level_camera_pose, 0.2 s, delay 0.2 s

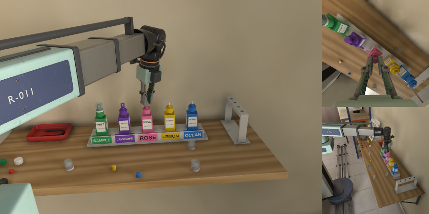R -62 363 894, -13 98 14, 73 0 68, 13. Camera 530, -1 40 92, 100 3 0
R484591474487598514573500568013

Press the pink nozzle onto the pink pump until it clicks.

R484595474488598513573500568000
